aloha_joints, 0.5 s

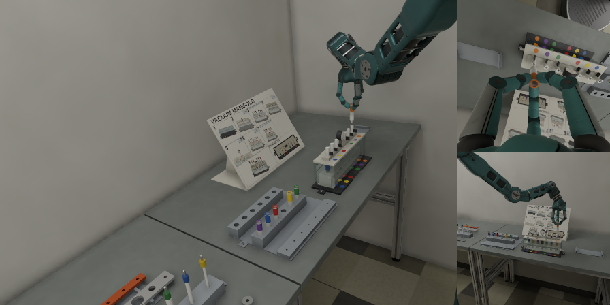R joints 14 42 62 -35 -84 -120, 599 -194 232, 0 0 -100, -23 97 0, 10, tips 0 -13 151, 12 7 151, -11 6 151. Torso joints 828. Base. Camera -405 653 674, 86 -29 -41, -38 -91 -15
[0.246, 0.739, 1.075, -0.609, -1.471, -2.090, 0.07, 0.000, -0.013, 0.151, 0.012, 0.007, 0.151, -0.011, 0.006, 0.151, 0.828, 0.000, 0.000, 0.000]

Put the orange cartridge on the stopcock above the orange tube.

[0.244, 0.736, 1.046, -0.622, -1.451, -2.065, 0.00, 0.000, -0.003, 0.146, -0.002, -0.001, 0.143, 0.002, -0.001, 0.143, 0.828, 0.000, 0.000, 0.000]
